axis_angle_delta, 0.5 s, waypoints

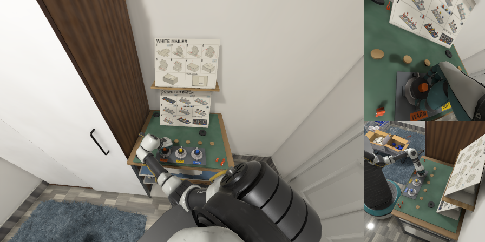R 488 -307 55, 0 0 -100, 19 -98 0, 37, tips 13 10 124, 15 80 125, 7 44 66, -9 40 58, -22 40 53. Base. Head -43 42. Camera 53 -60 754, 54 -51 -67, -68 -73 0

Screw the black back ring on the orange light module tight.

position: 0.0 0.0 -0.3; rotation: 0.79 0.17 0.59 0.1; gripper: 4.3; thumb: 0.1 -0.3 0.0; index: 0.1 0.6 0.0; middle: 0.0 0.0 0.7; ring: 0.0 0.0 0.6; little: 0.0 0.0 0.2
base: 0.0 0.0 0.0
